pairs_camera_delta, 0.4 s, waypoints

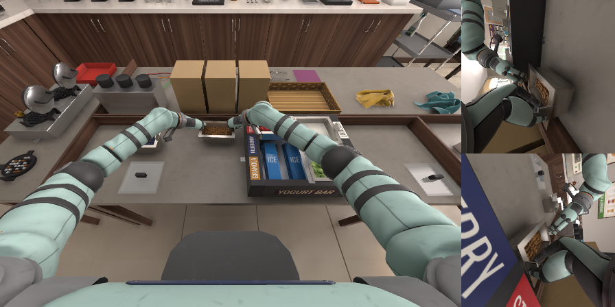R 18 -123 726, 2 6 100, -100 -4 3, 0, tips 13 33 104, 18 44 105, 1 44 106. L -148 -130 729, 3 -11 99, -100 -4 3, 0, tips 12 -36 104, 19 -46 105, 6 -46 105. Base. Head 0 50. Camera 607, 0 -56 -83

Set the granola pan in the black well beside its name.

R: position x=+0 y=-88 z=-133 rotation rx=+0.1 ry=+0.0 rz=+0.1 grip=+1 thumb thumb_x=+4 thumb_y=+30 thumb_z=-17 index index_x=-2 index_y=-19 index_z=-10 middle middle_x=+4 middle_y=-12 middle_z=-6 | L: position x=+1 y=-88 z=-134 rotation rx=+0.1 ry=+0.2 rz=+0.4 thumb thumb_x=+5 thumb_y=-32 thumb_z=-19 index index_x=-2 index_y=+15 index_z=-7 middle middle_x=-2 middle_y=+18 middle_z=-11 | base forward=+0 left=+0 turn_left=+0.0 | head pan=-0.1 tilt=-0.1
